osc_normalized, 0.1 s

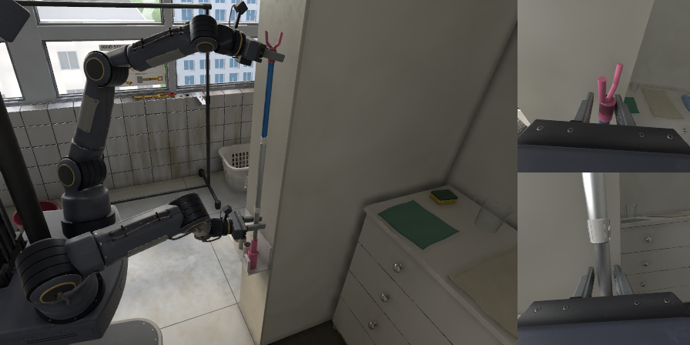R 650 147 840, 99 9 -9, 9 -100 0, 32. L 647 152 1468, 93 23 -28, 24 -97 0, 34. Base. Camera 344 -795 1715, 24 80 -55, 97 -24 7

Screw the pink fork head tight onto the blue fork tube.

[-0.005, -0.013, -0.004, -0.002, 0.003, -0.157, 0.82, 0.000, 0.004, 0.006, 0.005, -0.005, 0.135, 0.78, 0.000, 0.000, 0.000]
